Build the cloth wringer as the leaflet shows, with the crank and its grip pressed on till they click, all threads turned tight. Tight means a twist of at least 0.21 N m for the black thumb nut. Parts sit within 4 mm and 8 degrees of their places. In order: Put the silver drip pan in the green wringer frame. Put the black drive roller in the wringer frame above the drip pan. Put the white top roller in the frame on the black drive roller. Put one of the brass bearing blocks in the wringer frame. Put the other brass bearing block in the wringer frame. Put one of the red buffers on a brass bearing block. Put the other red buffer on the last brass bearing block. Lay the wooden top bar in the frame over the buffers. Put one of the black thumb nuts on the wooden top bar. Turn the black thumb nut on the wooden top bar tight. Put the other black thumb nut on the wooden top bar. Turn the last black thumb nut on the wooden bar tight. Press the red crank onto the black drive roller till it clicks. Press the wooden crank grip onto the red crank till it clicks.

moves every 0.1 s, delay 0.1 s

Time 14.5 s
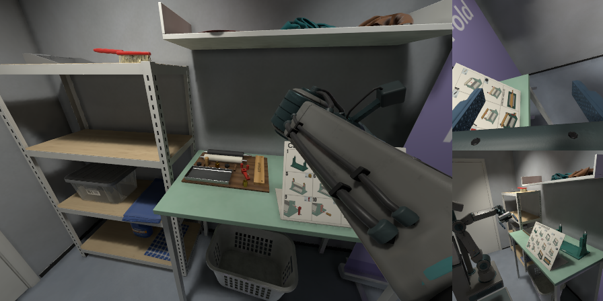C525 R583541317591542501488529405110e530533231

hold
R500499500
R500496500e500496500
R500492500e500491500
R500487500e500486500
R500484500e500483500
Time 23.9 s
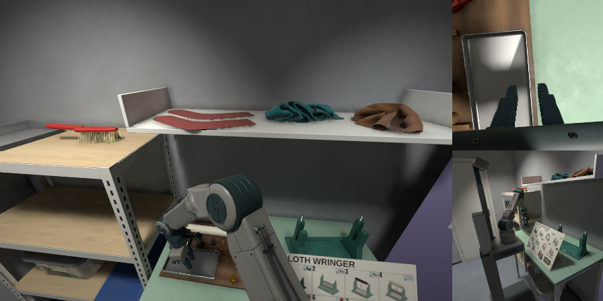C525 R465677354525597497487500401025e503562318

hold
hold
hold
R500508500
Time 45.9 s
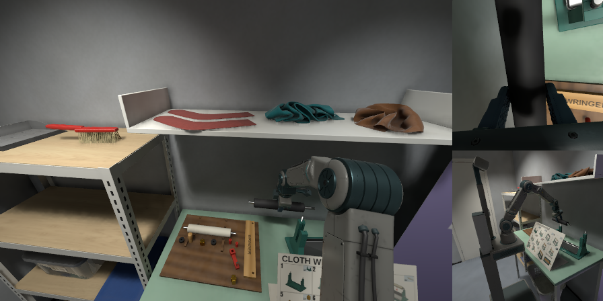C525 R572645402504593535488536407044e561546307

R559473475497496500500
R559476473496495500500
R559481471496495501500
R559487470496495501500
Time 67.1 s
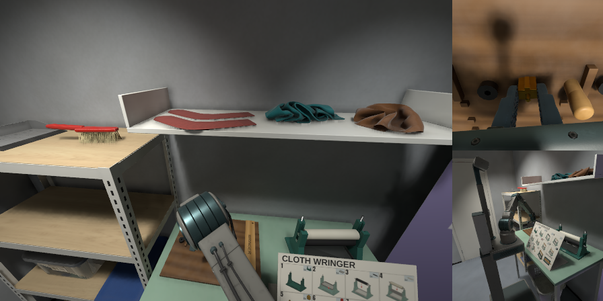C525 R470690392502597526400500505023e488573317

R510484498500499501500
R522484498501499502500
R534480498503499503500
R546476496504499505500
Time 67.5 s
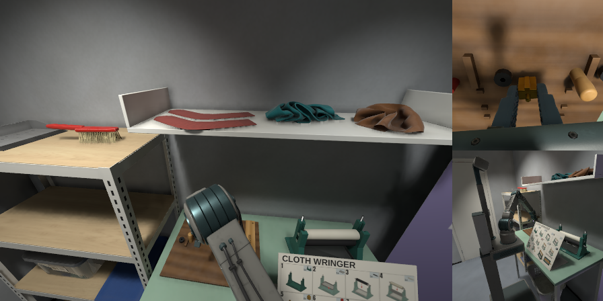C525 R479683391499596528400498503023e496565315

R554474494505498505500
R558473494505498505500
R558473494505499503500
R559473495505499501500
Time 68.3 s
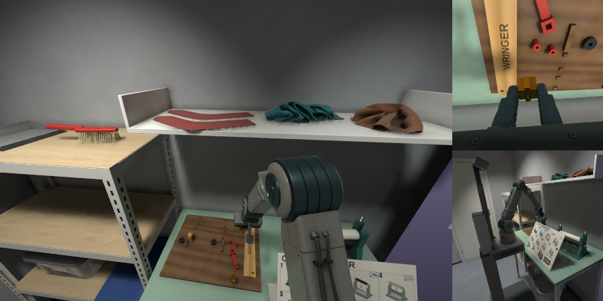C525 R528661385496592539400495501023e534542304

R562477492498501494500
R562477491496501495500
R562477491495501496500
R562477491495500498500
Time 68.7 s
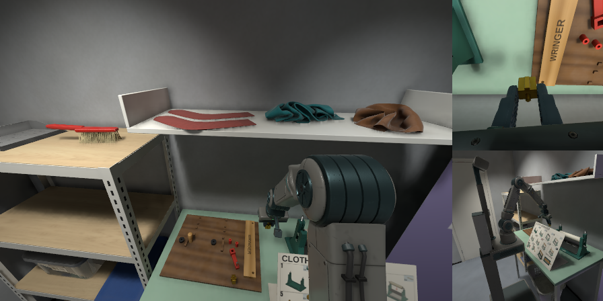C525 R554651381503594534400502502023e543538297

R560478491494499500500
R556480492495499501500
R550483494496499501500
R538488496498500501500
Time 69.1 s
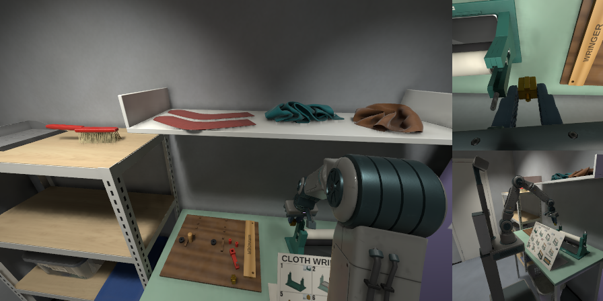C525 R578643378502596528400502500023e552538294

R526493498499500501500
R514501502
R505508505
R500507504
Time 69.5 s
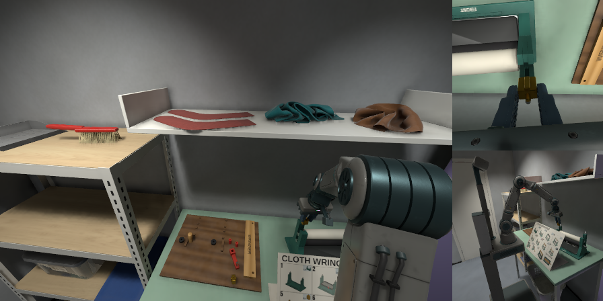C525 R585643378501596527400501500023e555539296

hold
hold
hold
R500500501
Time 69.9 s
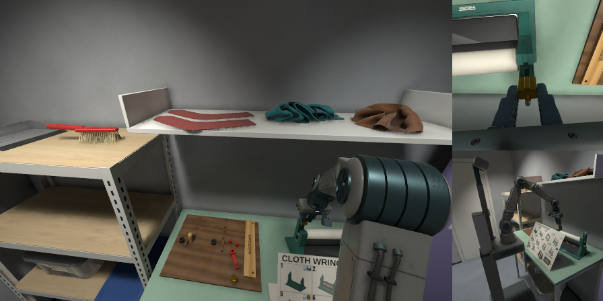C525 R585643378501596527400501500023e555539296

R501501502499500500500
R502503503
R501505503499501500500
R500505501
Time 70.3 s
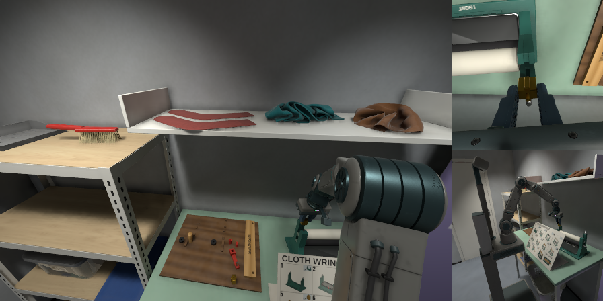C525 R585645379501597526400501501023e556540298

R500505500
R500505500
R500506500
R500506500
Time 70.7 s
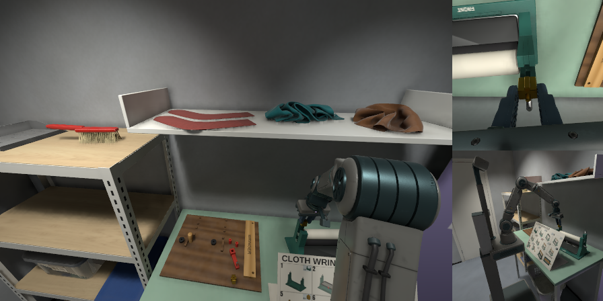C525 R585647379501597525400501501023e556541299

R500506500
R500505501
R500505501
R500505501
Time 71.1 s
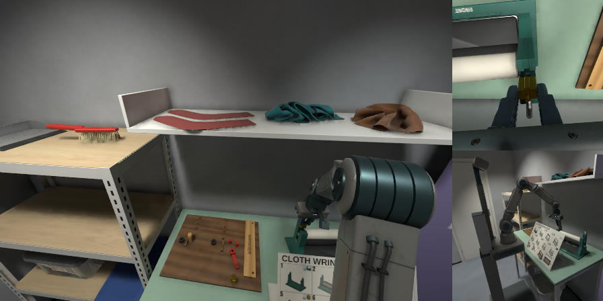C525 R585649379501597525400501501023e557541300

R500506501
R500506501
R500506501
R500506501
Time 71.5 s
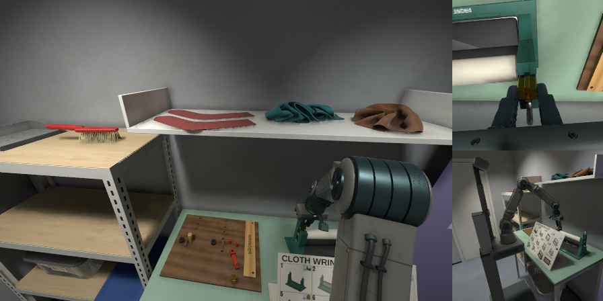C525 R586652379501597525400501501023e557542302

R500506501
R500506501
R500506501
R500505501
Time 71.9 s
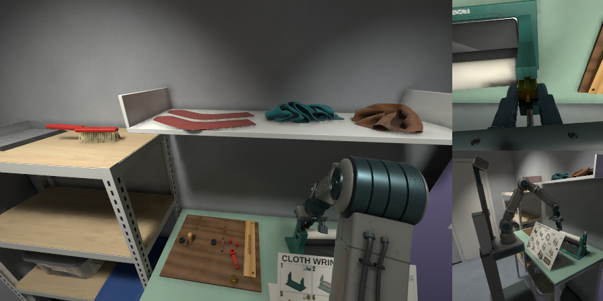C525 R586655379501597525400501501023e558543303

R500505501
hold
hold
hold
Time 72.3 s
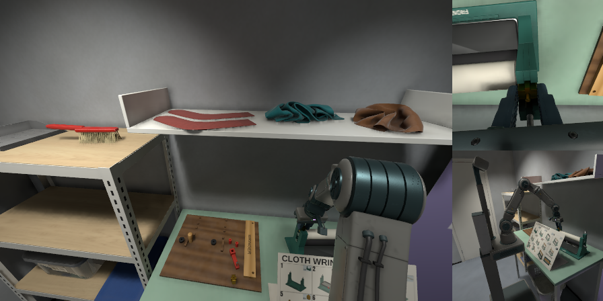C525 R586656379501597525400501501023e558543303

hold
hold
hold
hold
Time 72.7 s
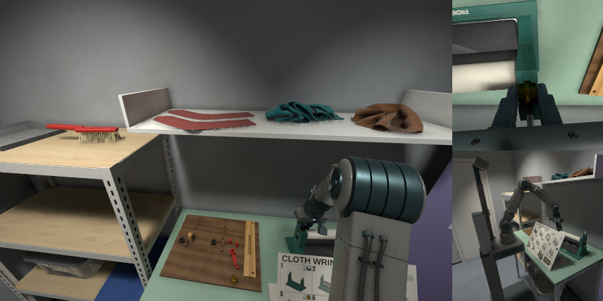C525 R586656379501597525400501501023e558543303

hold
hold
hold
hold
hold
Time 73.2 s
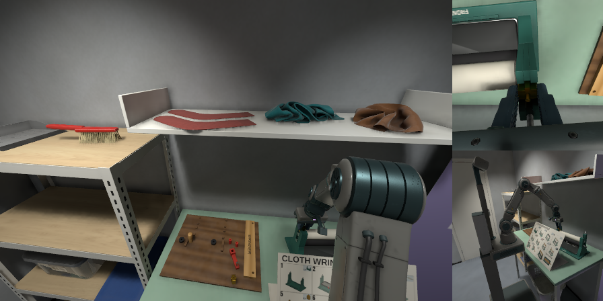C525 R586656379501597525400501501023e558543303

hold
hold
hold
hold
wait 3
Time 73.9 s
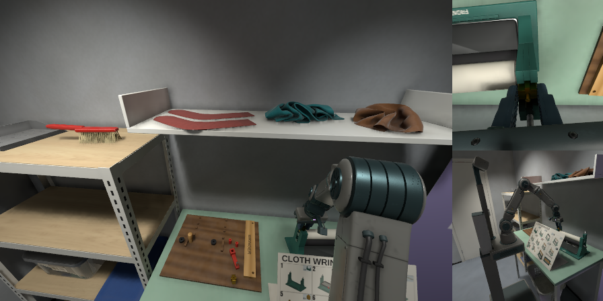C525 R586656379501597525400501501023e558543303

hold
hold
hold
hold
hold
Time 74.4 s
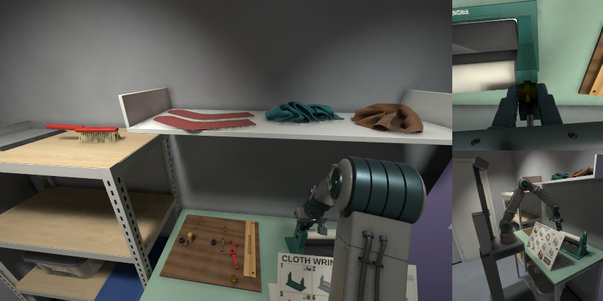C525 R586656379501597525400501501023e558543303

hold
hold
hold
hold
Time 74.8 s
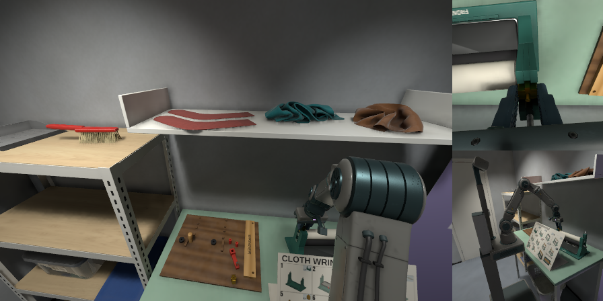C525 R586656379501597525400501501023e558543303

hold
hold
hold
hold
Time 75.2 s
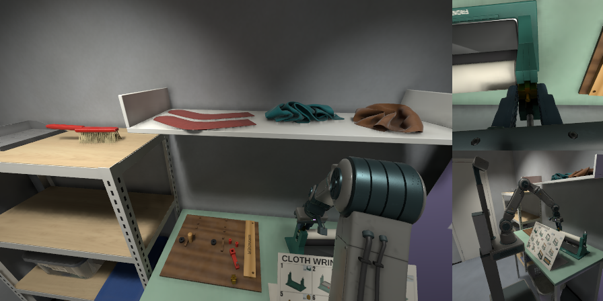C525 R586656379501597525400501501023e558543303

hold
hold
hold
hold
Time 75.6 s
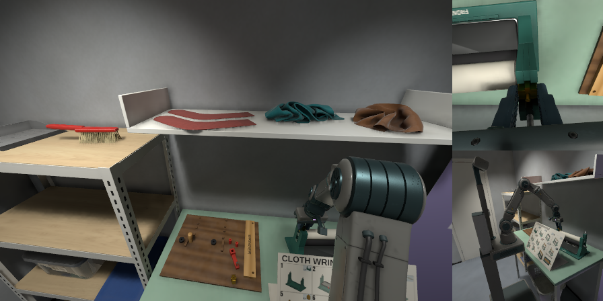C525 R586656379501597525400501501023e558543303

hold
hold
hold
hold
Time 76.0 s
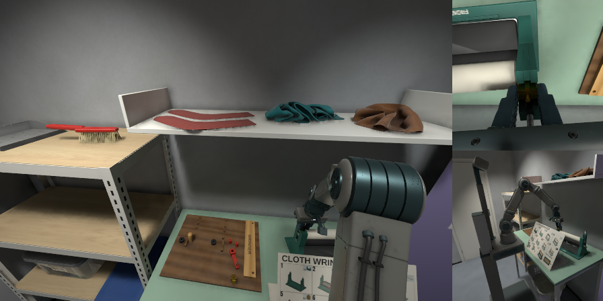C525 R586656379501597525400501501023e558543303

hold
hold
hold
hold
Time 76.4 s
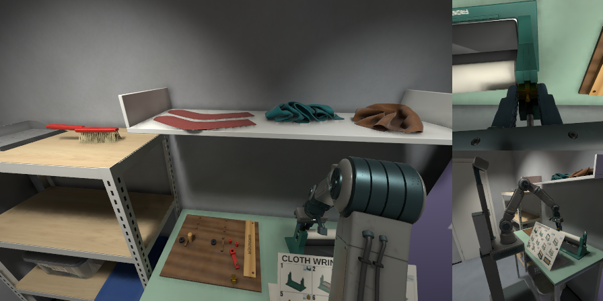C525 R586656379501597525400501501023e558543303

hold
hold
hold
hold
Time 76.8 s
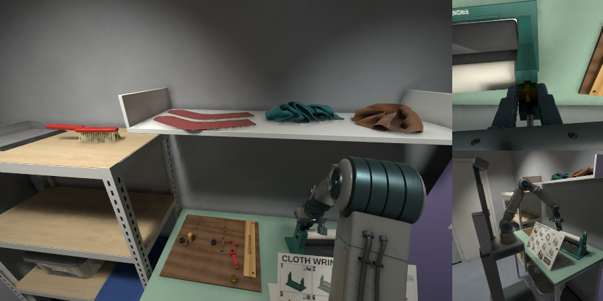C525 R586656379501597525400501501023e558543303

hold
hold
hold
hold
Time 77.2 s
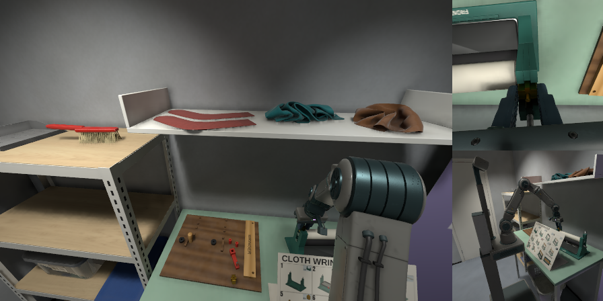C525 R586656379501597525400501501023e558543303

hold
hold
hold
hold
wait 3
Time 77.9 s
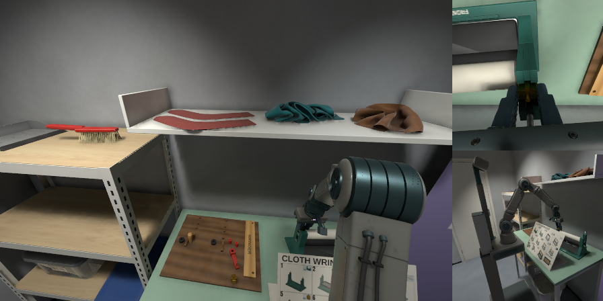C525 R586656379501597525400501501023e558543303

hold
hold
hold
hold
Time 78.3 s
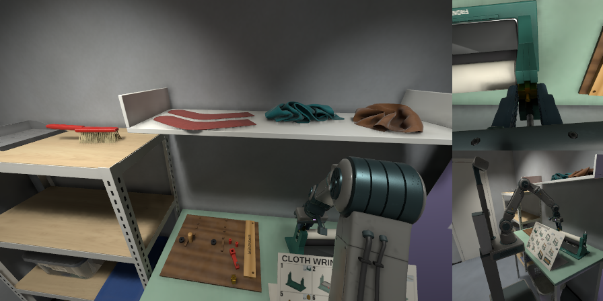C525 R586656379501597525400501501023e558543303

hold
hold
hold
hold
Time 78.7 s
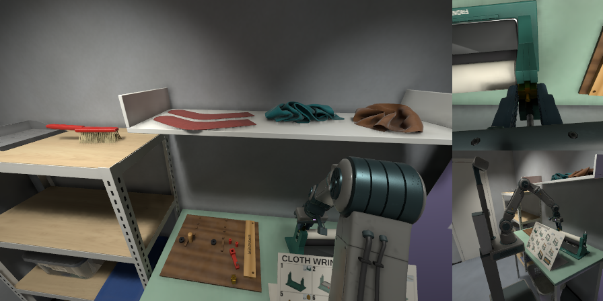C525 R586656379501597525400501501023e558543303

hold
hold
hold
hold
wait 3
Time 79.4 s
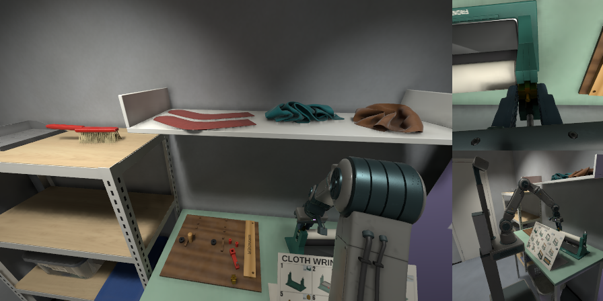C525 R586656379501597525400501501023e558543303

hold
hold
hold
hold
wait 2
